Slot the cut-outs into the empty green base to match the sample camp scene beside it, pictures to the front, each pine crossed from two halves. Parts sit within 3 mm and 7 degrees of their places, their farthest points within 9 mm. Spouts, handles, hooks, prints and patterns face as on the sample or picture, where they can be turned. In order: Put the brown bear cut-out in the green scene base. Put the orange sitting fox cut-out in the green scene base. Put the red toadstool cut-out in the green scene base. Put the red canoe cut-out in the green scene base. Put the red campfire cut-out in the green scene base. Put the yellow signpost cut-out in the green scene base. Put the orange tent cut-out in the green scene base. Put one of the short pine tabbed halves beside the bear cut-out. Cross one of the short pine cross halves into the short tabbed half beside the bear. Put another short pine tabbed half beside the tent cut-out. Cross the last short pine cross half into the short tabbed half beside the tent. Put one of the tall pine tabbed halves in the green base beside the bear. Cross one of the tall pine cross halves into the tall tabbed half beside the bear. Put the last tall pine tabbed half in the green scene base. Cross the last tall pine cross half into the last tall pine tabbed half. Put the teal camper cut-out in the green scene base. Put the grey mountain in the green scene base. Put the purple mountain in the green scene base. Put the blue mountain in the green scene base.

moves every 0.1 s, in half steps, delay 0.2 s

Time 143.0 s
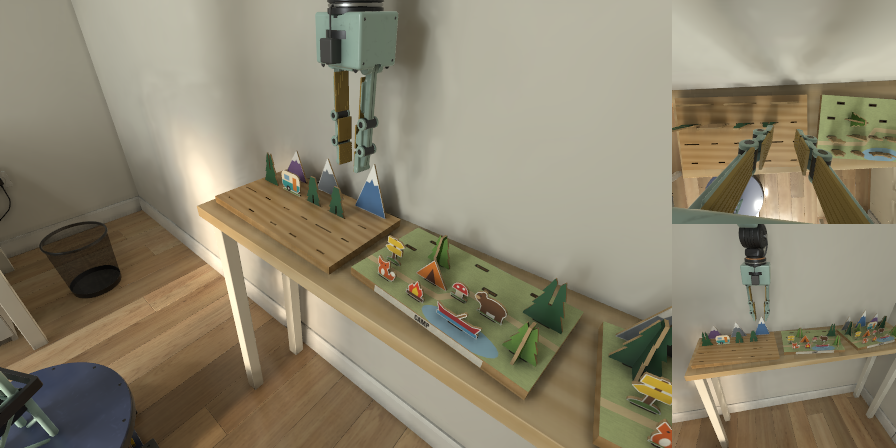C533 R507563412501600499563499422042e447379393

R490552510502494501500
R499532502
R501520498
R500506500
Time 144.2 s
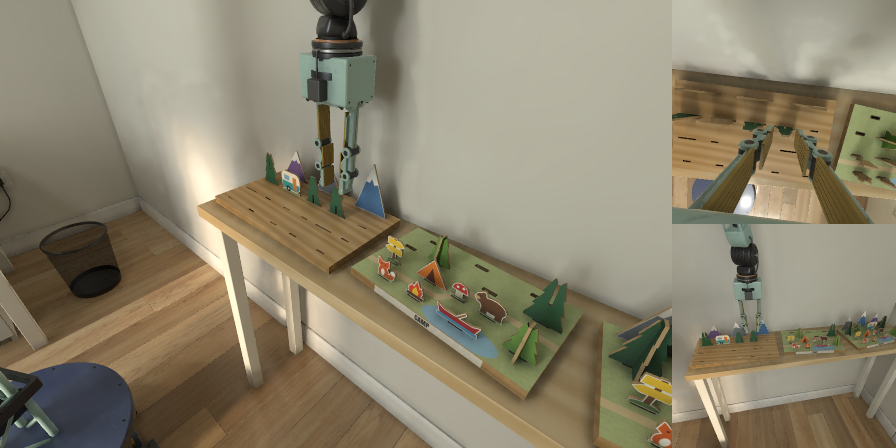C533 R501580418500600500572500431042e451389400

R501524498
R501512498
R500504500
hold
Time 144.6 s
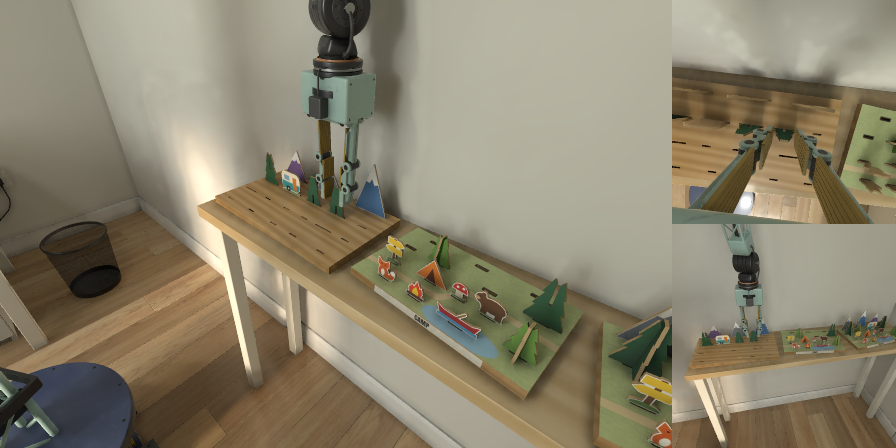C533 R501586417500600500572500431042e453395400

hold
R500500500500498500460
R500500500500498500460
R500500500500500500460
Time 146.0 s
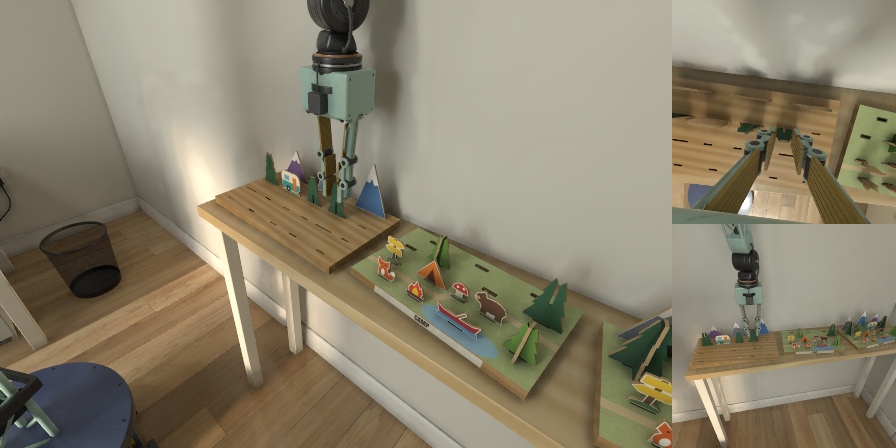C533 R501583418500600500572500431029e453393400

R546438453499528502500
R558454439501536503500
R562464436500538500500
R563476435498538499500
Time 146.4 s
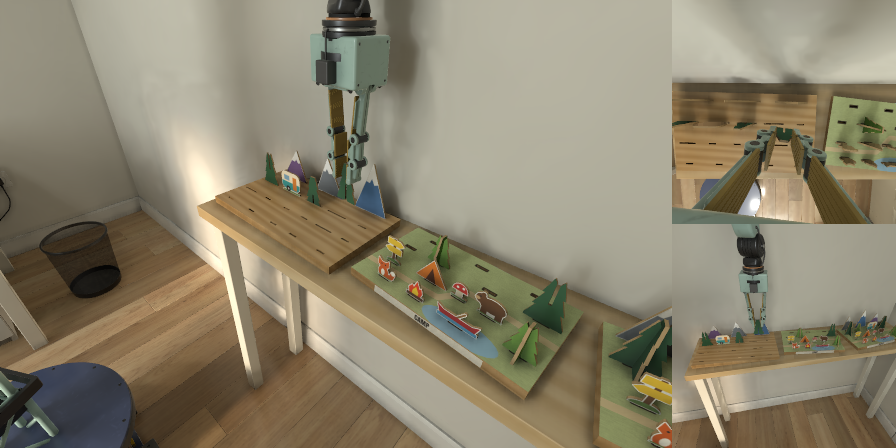C533 R508570411500600500562500421029e450384394

R565482436498538499500
R565484436498538499500
R563482435499538497500
R562482436499538497500
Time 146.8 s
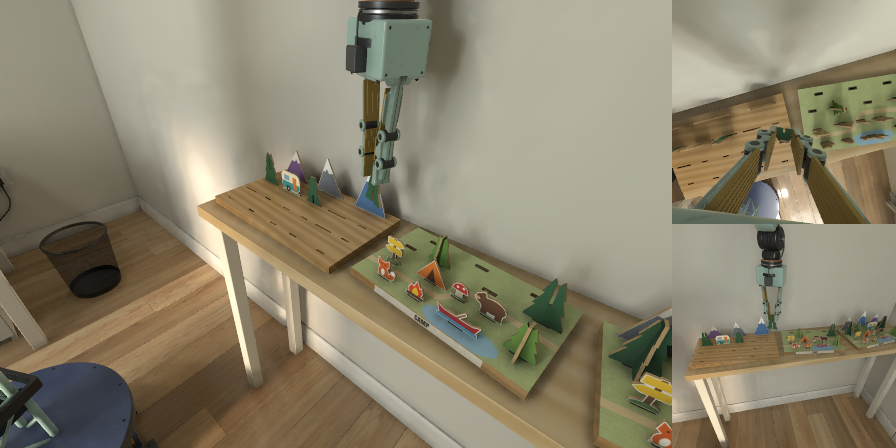C533 R521564397499600501537501407029e453384383

R562482436499538497500
R562486436498538499500
R562486436498538499500
R565484436498538496500
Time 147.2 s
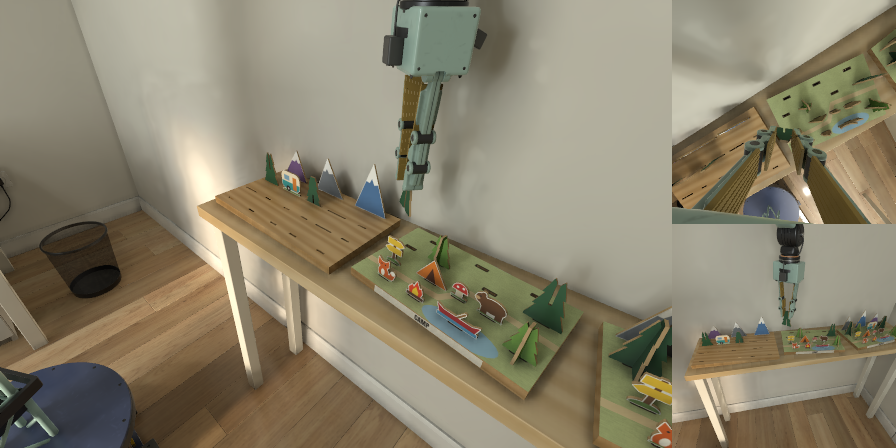C533 R534560384499600501510501401029e456387373

R564482437498538496500
R562484436499538497500
R562486436499538497500
R563484435499538497500
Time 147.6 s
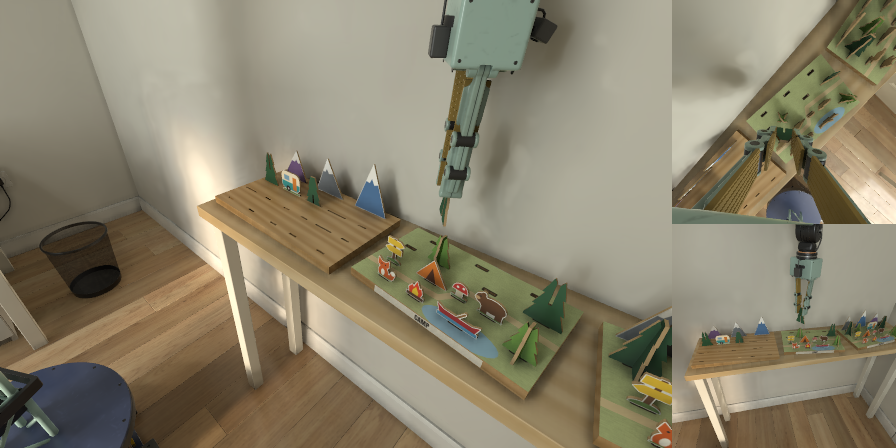C533 R547557371499600500482500402029e460393364

R564482437499538497500
R565484436499538497500
R564486437499538497500
R562488436498538496500
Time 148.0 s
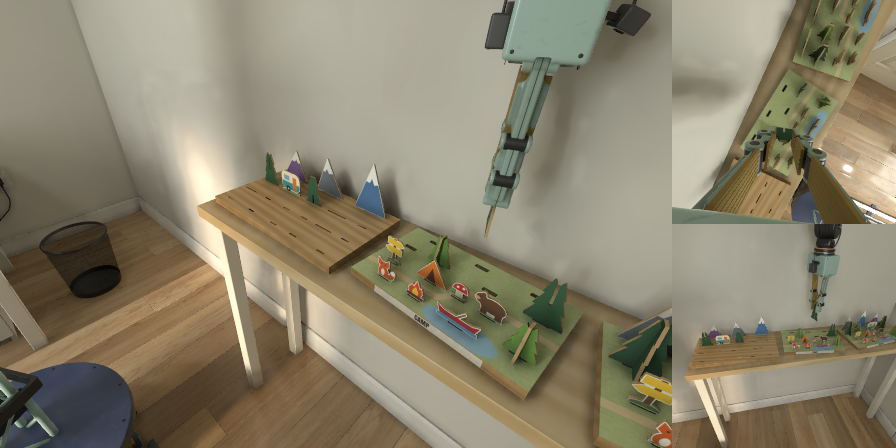C533 R560553358499600501456500410029e464400356

R562494436498538496500
R559510442499534497500
R551526451499530497500
R531538470499518497500
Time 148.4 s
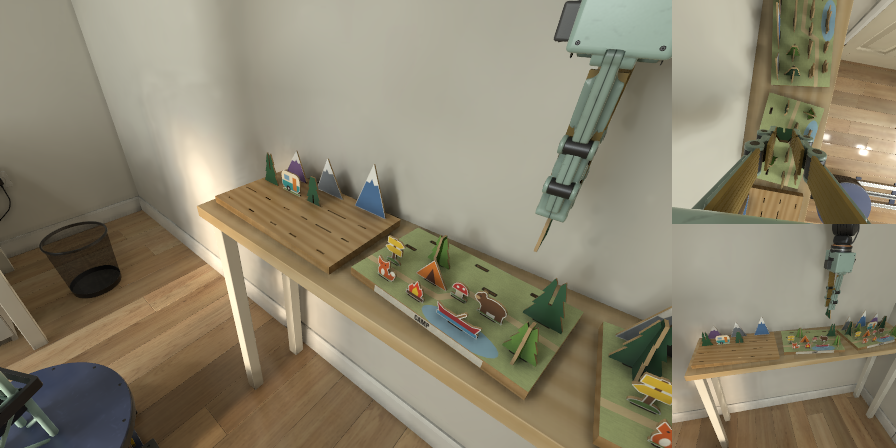C533 R573551344499600500433500426029e468411348

R513538489498508496500
R504528498
R502520501
hold
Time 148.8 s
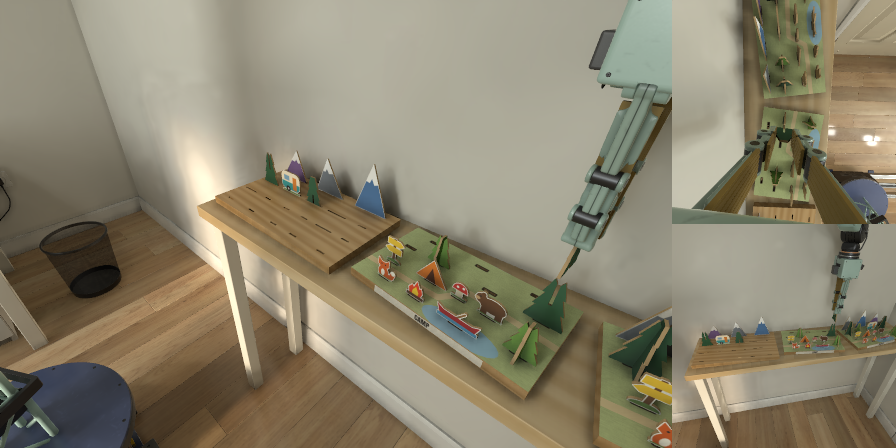C533 R579558339499600501424500435029e472424343

R499502502
hold
hold
R498510499
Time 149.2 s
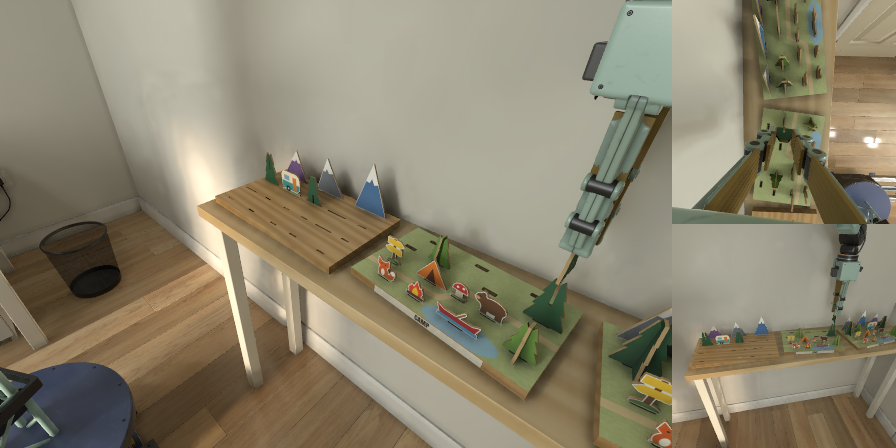C533 R579559339500600500425500434029e472425344

R498522499
R498538499
R500548500
R500554500
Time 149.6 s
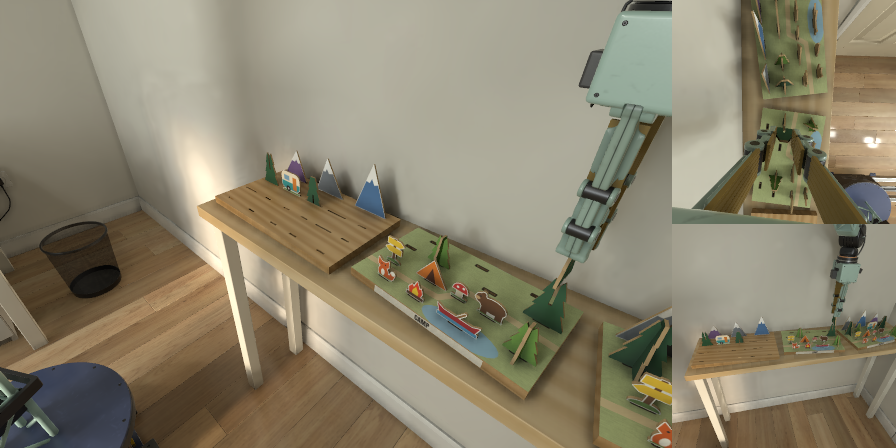C533 R579562339500600500425500434029e472426344

R500560500
R500564500
R500560500
R500552500
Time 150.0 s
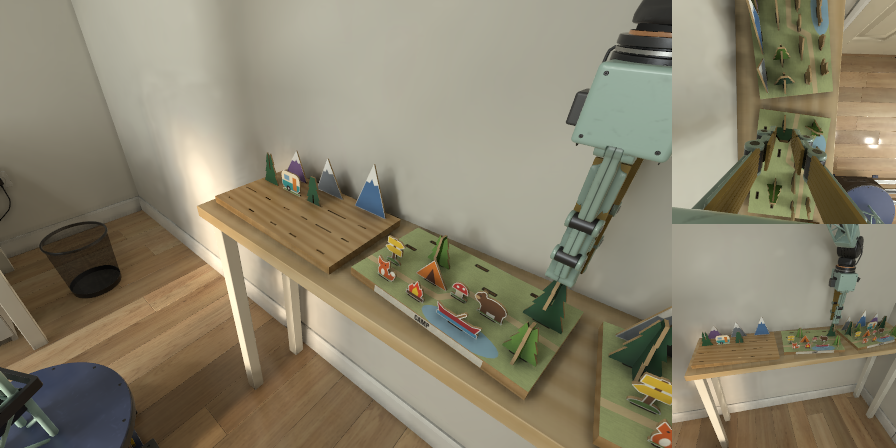C533 R579573339500600500425500434029e474433344

R500542500
R500530500
R499520502
R500508500
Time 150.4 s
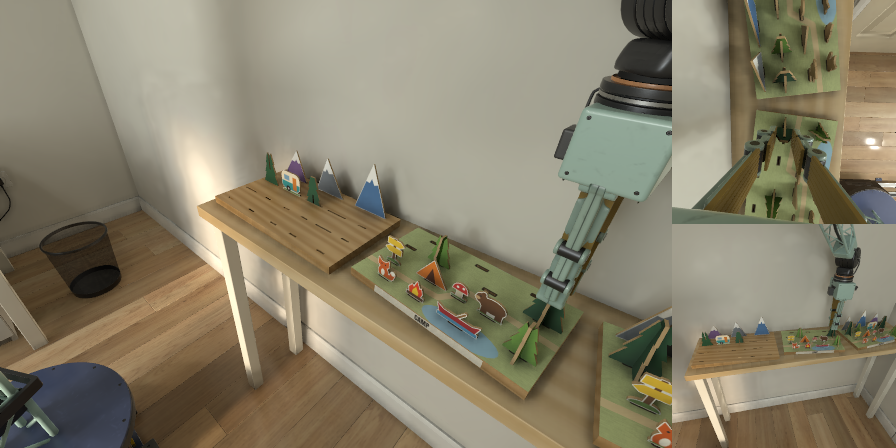C533 R579582339500600500425500434029e475441343

R500504500
R500502500
hold
hold
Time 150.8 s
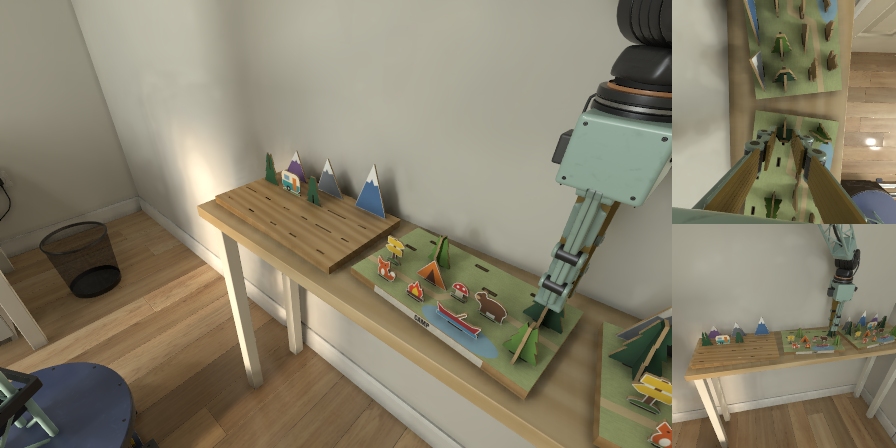C533 R579583339500600500425500434029e475442344

R500502500500500500512
hold
hold
hold
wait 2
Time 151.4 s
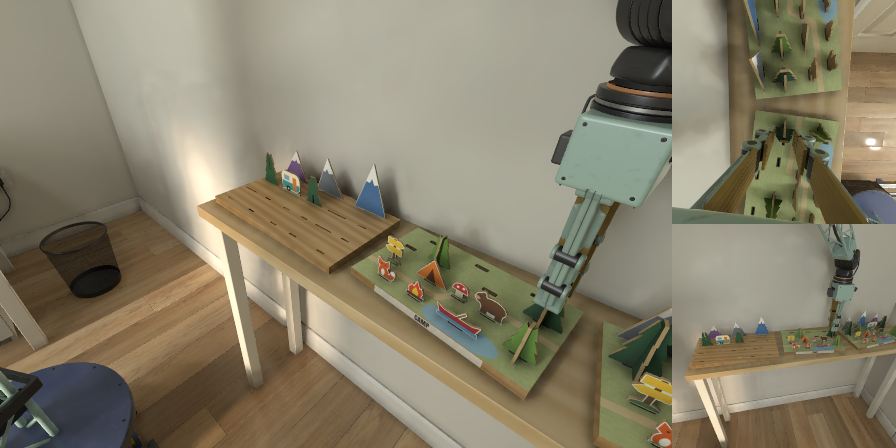C533 R579583339500600500425500434041e475442344

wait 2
R500490500
R500474500
R499450502
R494432506
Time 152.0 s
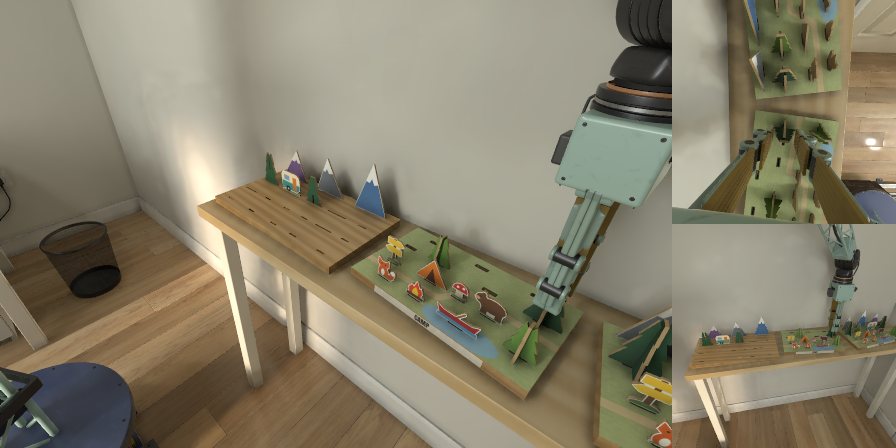C533 R579583339500600500425500434041e475442344

R477426524
R454436543
R435456564500498500500
R427474575
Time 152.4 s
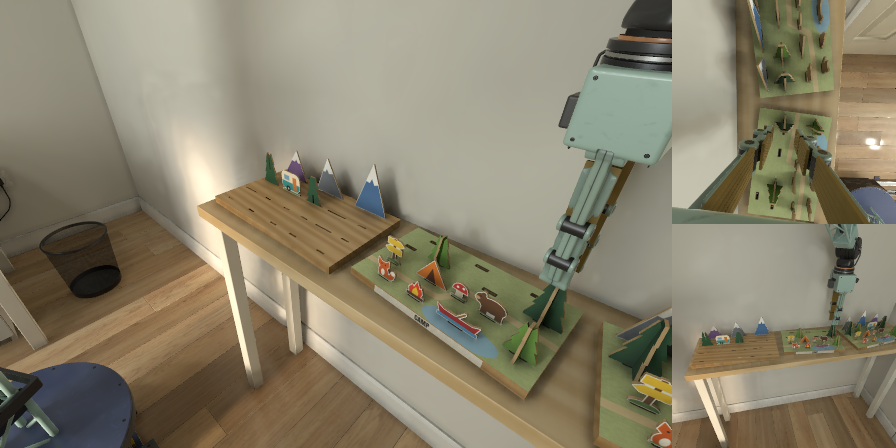C533 R577571340501600500425501434041e473429345

R419488580
R419494580500498504500
R419498580
R421498581501498505500
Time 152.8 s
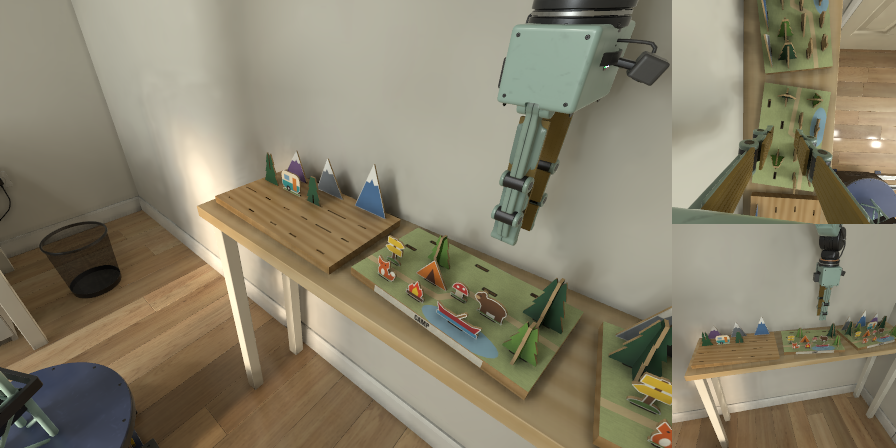C533 R562564355503600500425502434041e467407354

R419500580501498505500
R419500580
R419500580501498505500
R421498581
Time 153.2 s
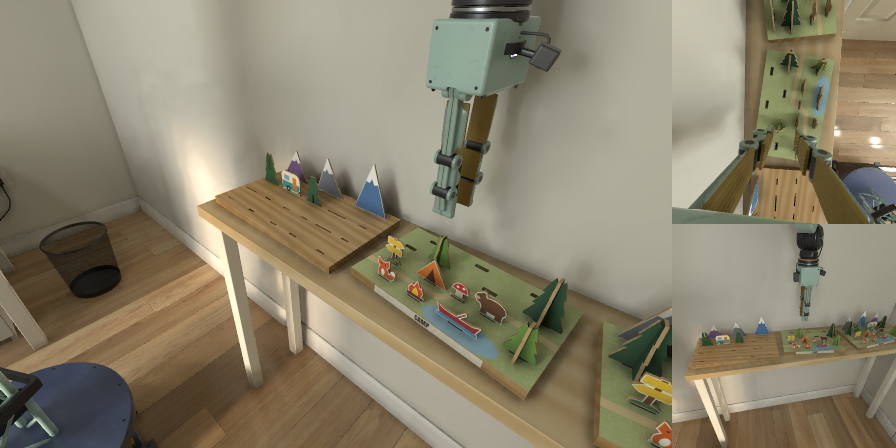C533 R546563371502600500426501433041e461395364

R421500581501496503500
R419500580501496503500
R419500580
R422498580501498505500
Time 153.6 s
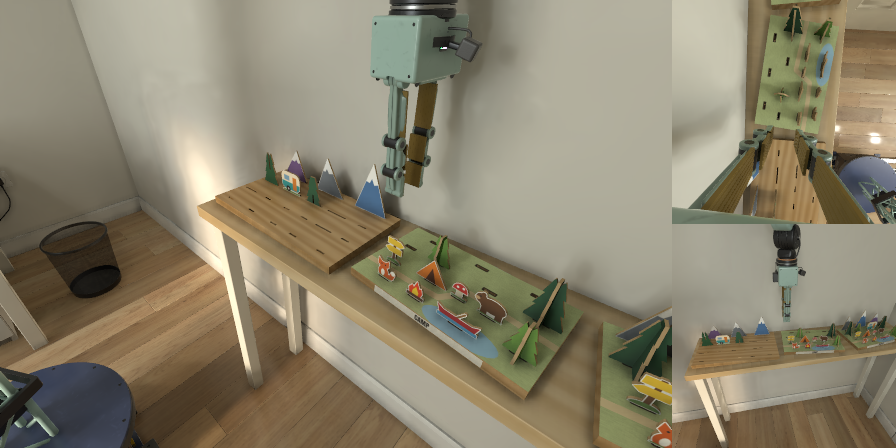C533 R529563388502600500427501432041e455386376

R419498580
R422500580501498503500
R419498580501498503500
R421500581502496504500
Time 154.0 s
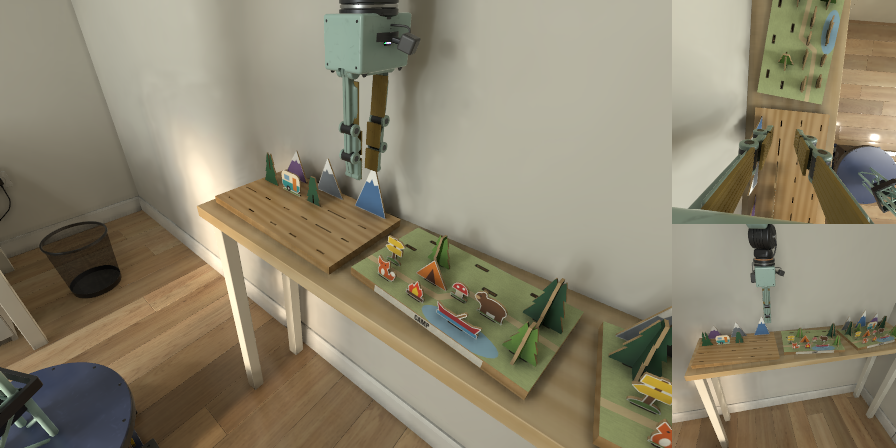C533 R512563405502600499428501430041e449379388

R422498580
R422498580
R419500580501498503500
R419500580
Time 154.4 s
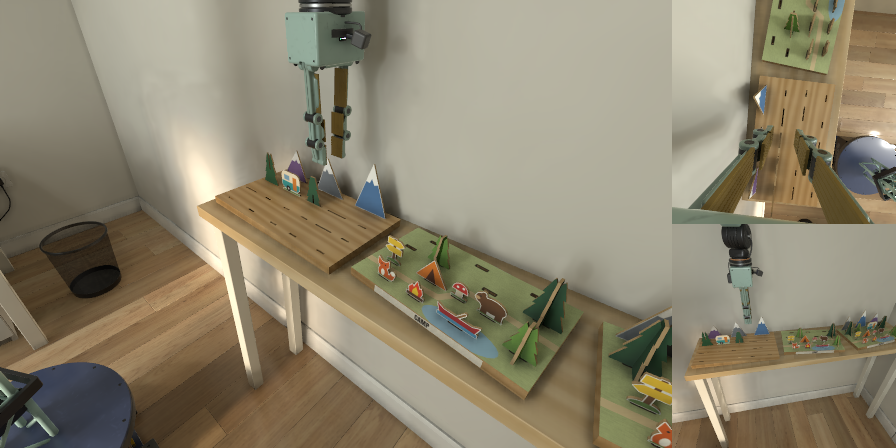C533 R495563421502600500430501429041e441375401

R422498580501498503500
R420498579
R420502579502498504500
R423508578
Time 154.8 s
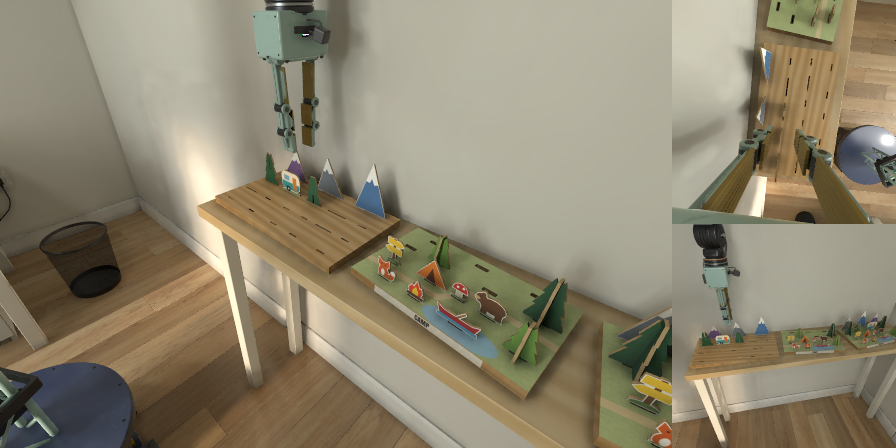C533 R478563438502600499430501428041e432371415

R432522569
R443536555
R467544534
R488540514
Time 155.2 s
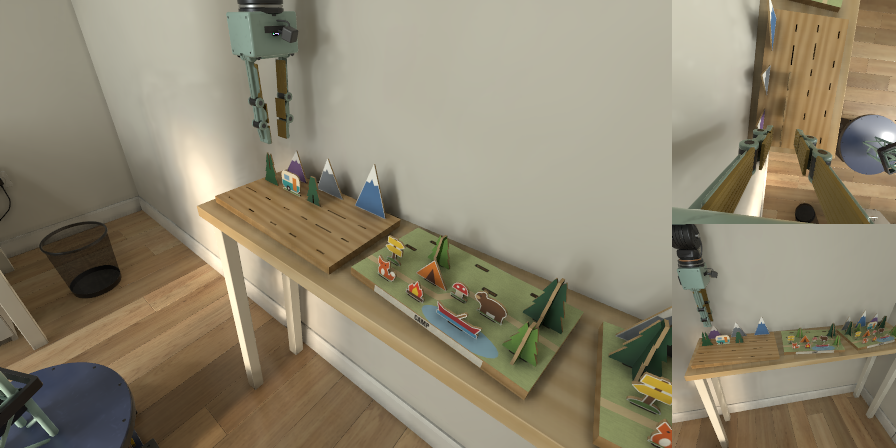C533 R462564454501600499431500428041e424371428

R499530502
R503518499
R502506501
hold
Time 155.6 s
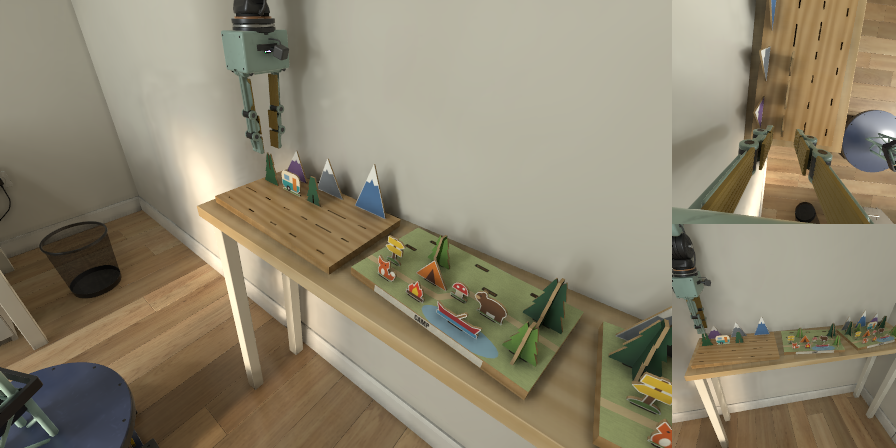C533 R458572458500600499431500428041e425377434

hold
hold
R500512500500498500474
R500526500
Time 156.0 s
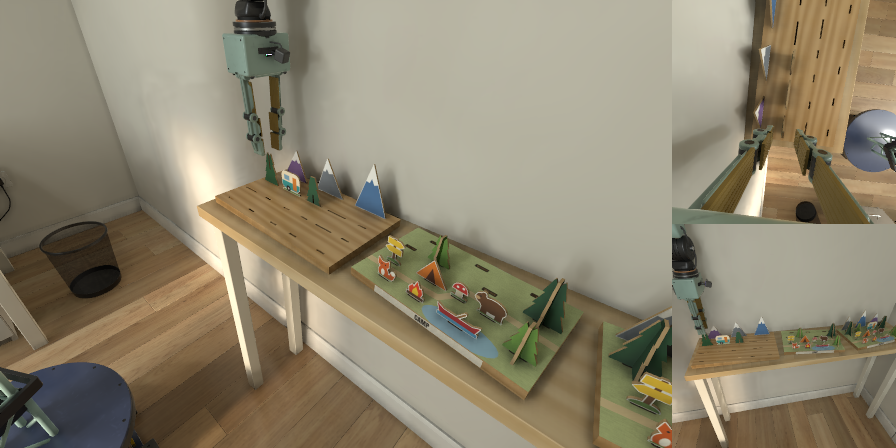C533 R458573458500600500431500428041e425378434

R500544500
R499552502
R499552502
R501546503
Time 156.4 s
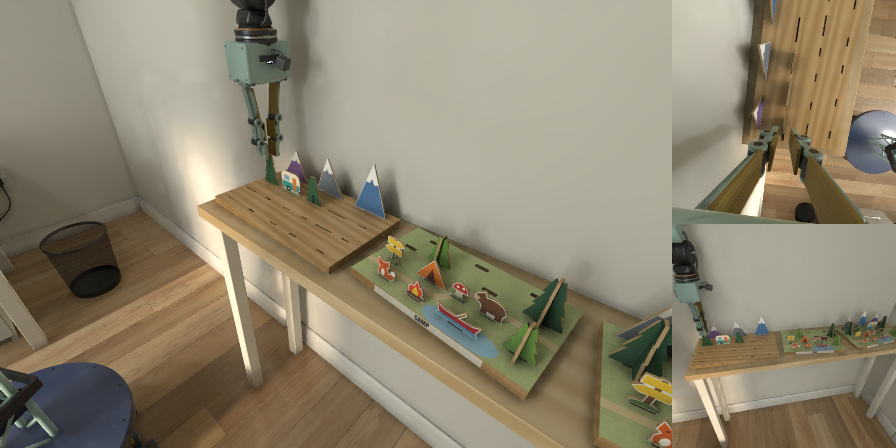C533 R458578458500600500432500427015e427382435

R502530501
R500518500
hold
R500502500
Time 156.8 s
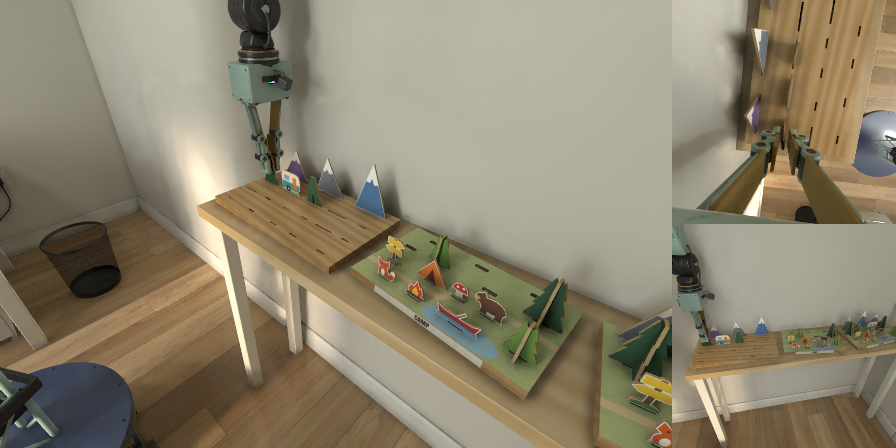C533 R458588459500600500432500427015e431390438

hold
hold
R500500500500500500484
hold
hold
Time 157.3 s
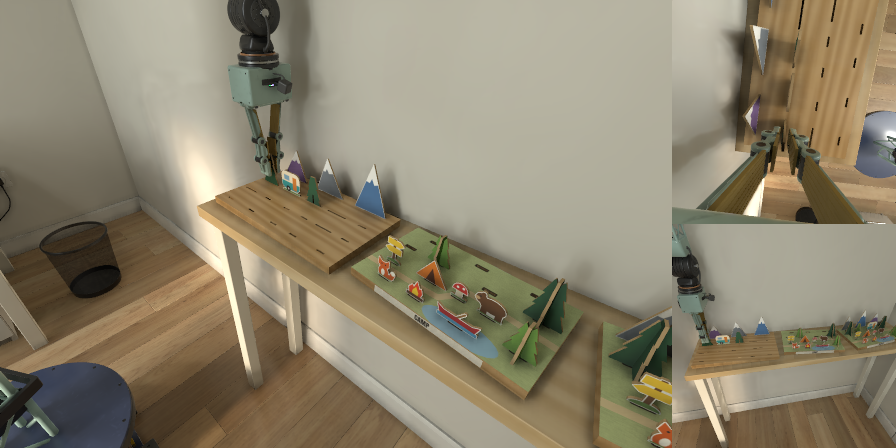C533 R458589459500600500432500427015e431391438

hold
hold
hold
hold
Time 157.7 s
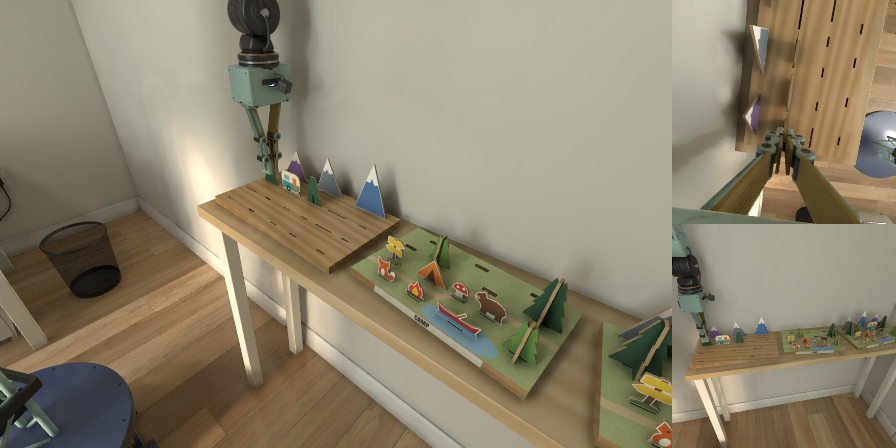C533 R458589459500600500432500427003e431391438

hold
R500490500
R500474500
R504450498
R509430492
R527422474499502502500
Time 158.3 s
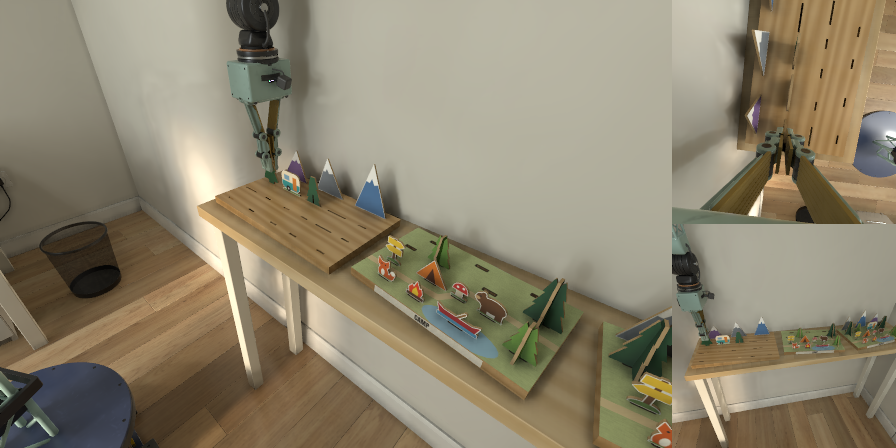C533 R458585459500600500432501427003e430389438

R546422457
R563438442
R574454432499502502500
R580470426
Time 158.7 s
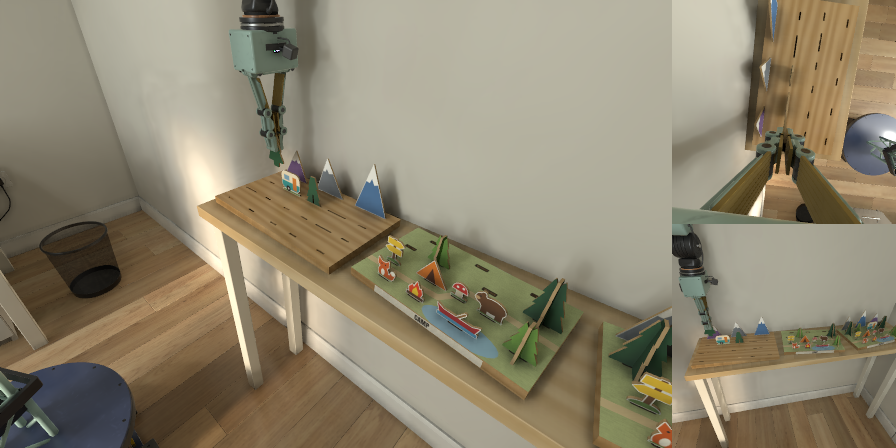C533 R465569453500600501431501428003e428376429

R583478423498504499500
R583486423
R583490423498504496500
R582496425498504496500
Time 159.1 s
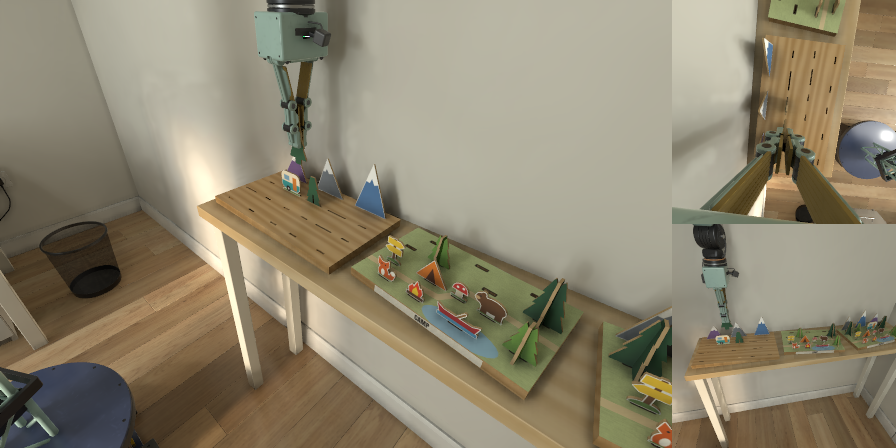C533 R481563437499600501430500429003e434373414

R582500425497504498500
R585502424497504498500
R583504423499504497500
R583502423500504496500
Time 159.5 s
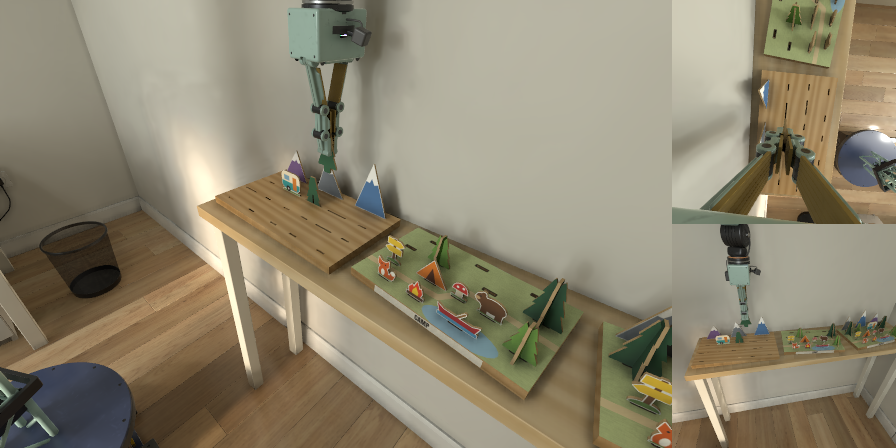C533 R499562422499600500428499431003e442375401

R583504423
R583506423498504496500
R583510423
R582518425
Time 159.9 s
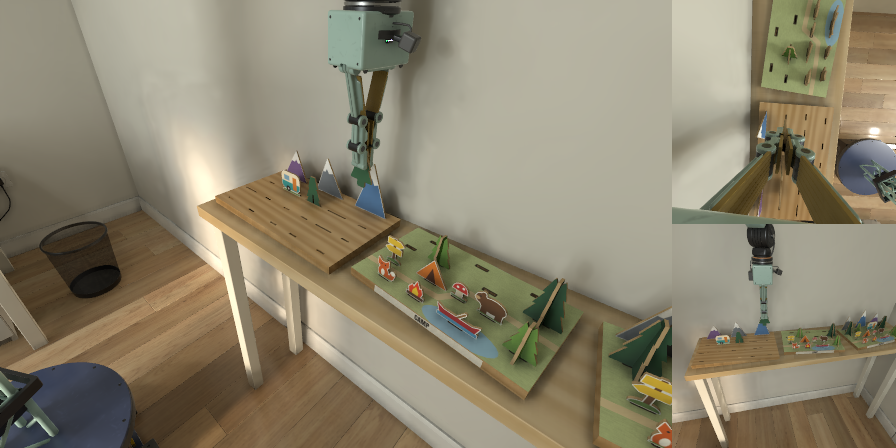C533 R516562406499600501426500432003e449381389

R579530430498502496500
R566546441
R549560455
R528558475
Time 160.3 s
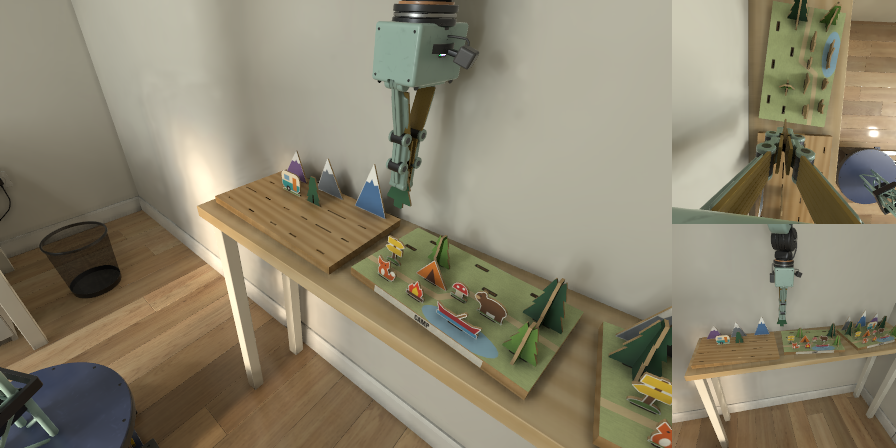C533 R533567390498600500425499434003e457391378

R511546493
R501530503
R496518502
R499508502
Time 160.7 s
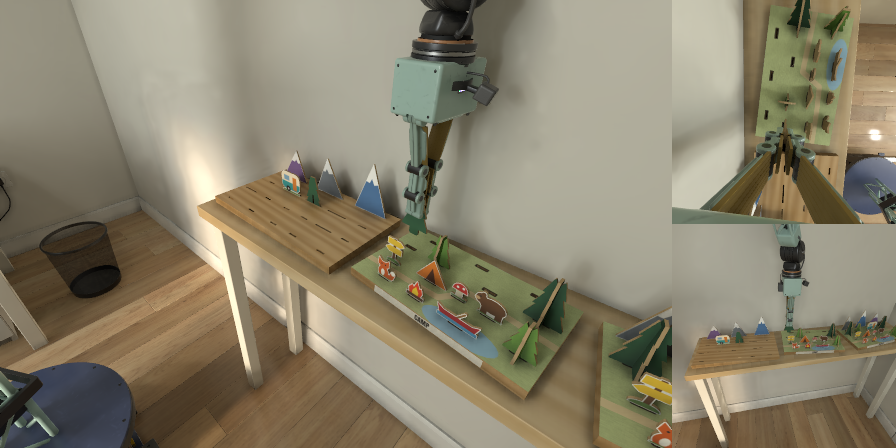C533 R538577386499600500425499434003e463402374

hold
hold
hold
R499510502
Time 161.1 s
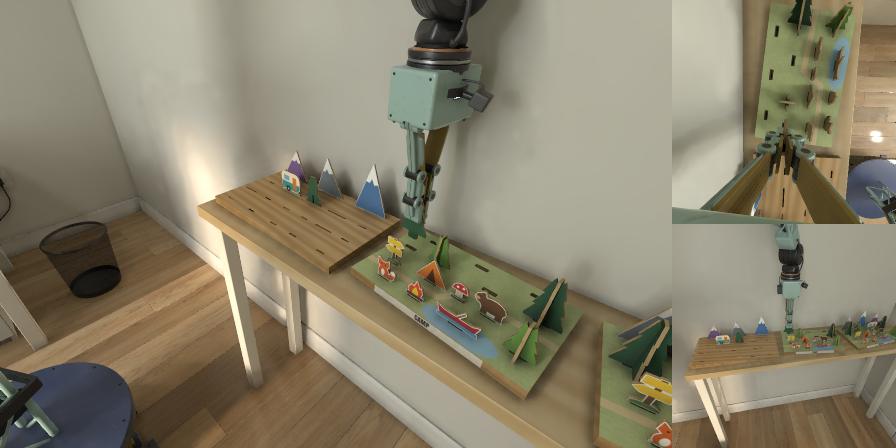C533 R538579386500600499425500434003e463403375

R498524503
R501532503
R502530501
R500526500
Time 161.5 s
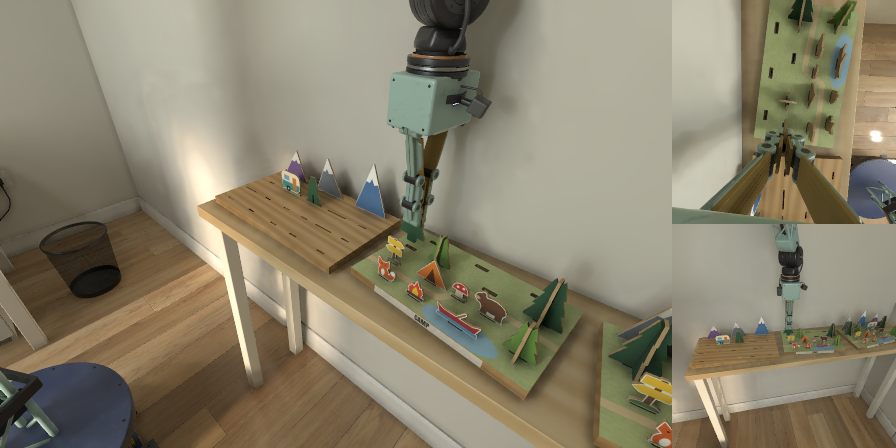C533 R538582386500600499425500434003e464405375

R500522500
R499522502
R499524502
R500516500
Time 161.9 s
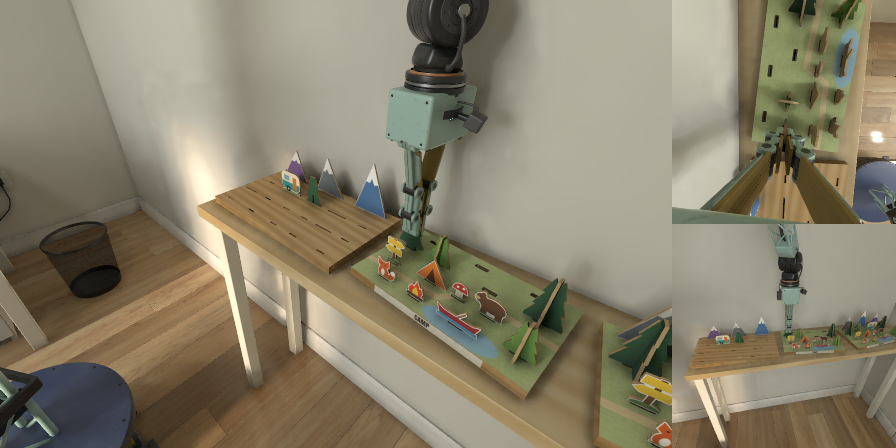C533 R538587386500600499425500434003e466409375

R498502499
hold
R499500502
hold
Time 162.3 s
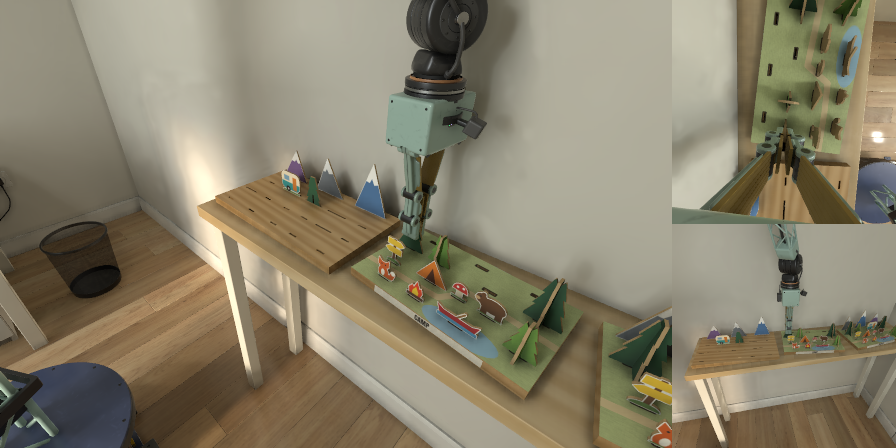C533 R538589386500600500425500434003e466411375

hold
R499500502502500501510
hold
hold
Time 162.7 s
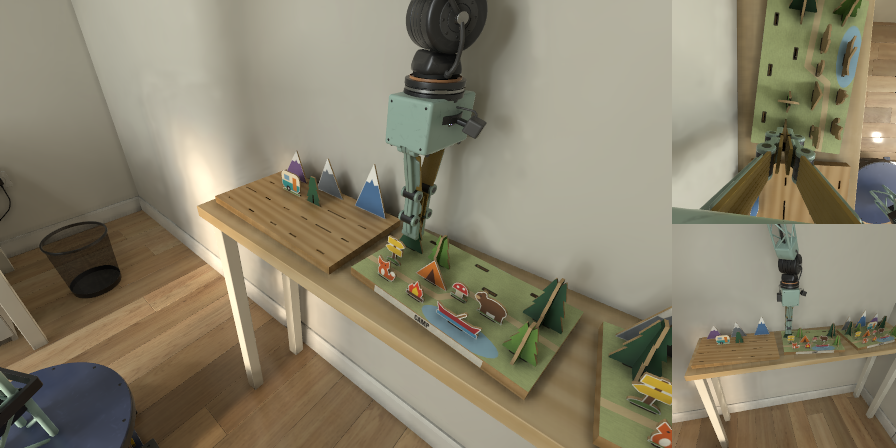C533 R538589386500600499425500434003e466411375

hold
hold
R501500498
hold
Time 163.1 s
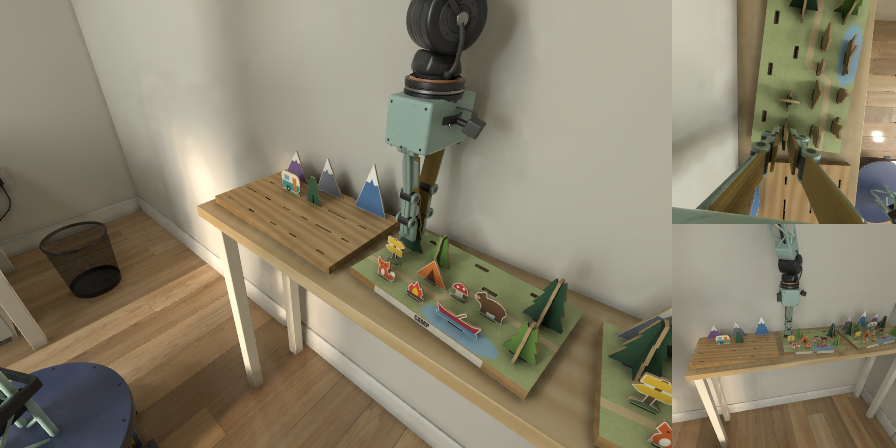C533 R538589387500600500425500434016e466411375

hold
hold
R500490500500502500526
R500476500
R500450500
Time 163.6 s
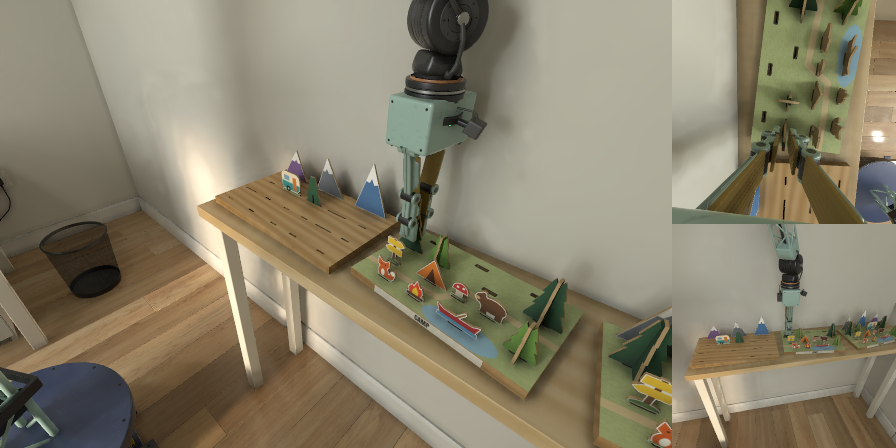C533 R538589386500600500425500434016e466411375

R499428502500498500500
R496406502500496500500
R492396507500492500500
R481402517499482502500
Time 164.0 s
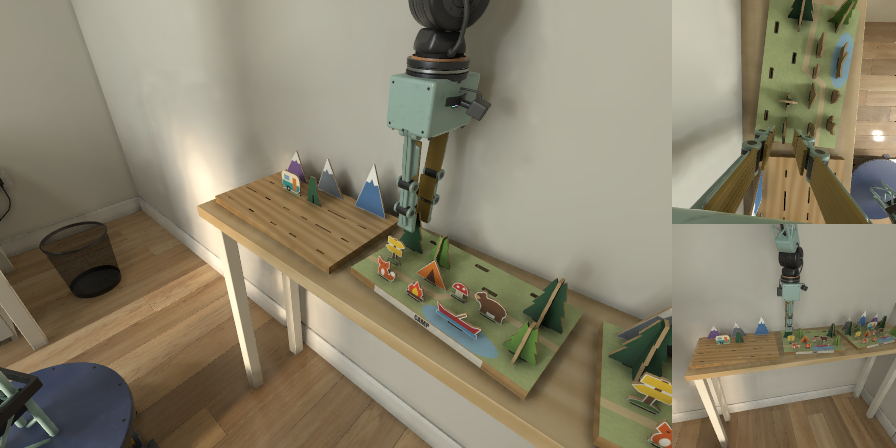C533 R538580386501600500425501434042e464403375

R471420527498472503500
R464444535498466503500
R459464534501464503500
R459478534501462503500
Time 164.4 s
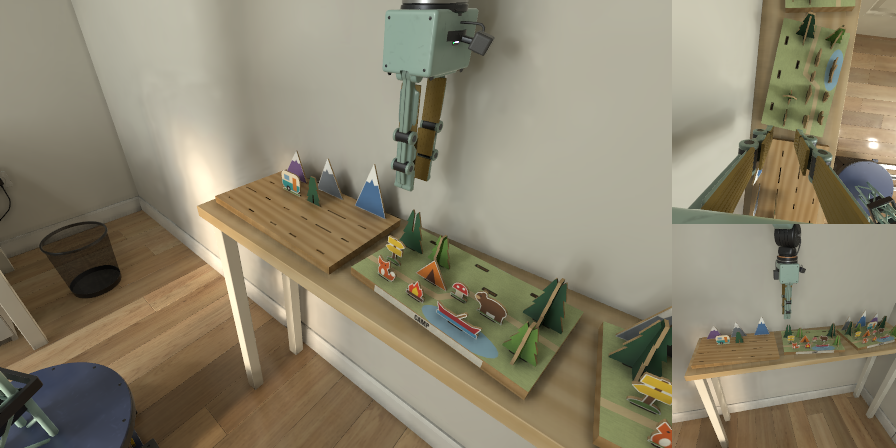C533 R534560390502600500433501426042e456387376

R461486535501460503500
R460494537499462502500
R458498536499462502500
R458502536501462503500
